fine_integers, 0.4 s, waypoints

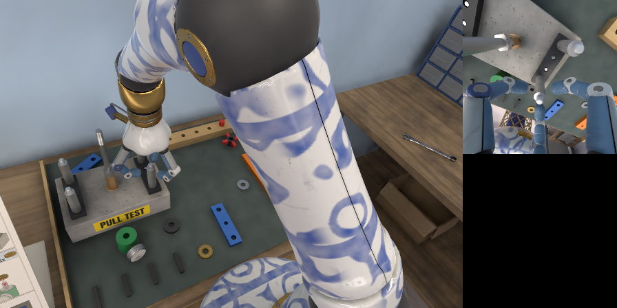R 482 119 914, -1 0 -100, 0 -100 0, 40, tips 0 -29 133, 24 14 133, -24 14 133. Base. Camera 42 229 1453, 56 -40 -73, -47 -88 11
48196,11873,91382,-31405,-70,107,4013,0,-2913,13323,2409,1357,13286,-2381,1358,13267,0,0,0

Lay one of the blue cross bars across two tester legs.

44479,7058,96382,-31388,-65,259,4737,0,-3227,13341,2795,1593,13329,-2767,1594,13309,-2,-1,0
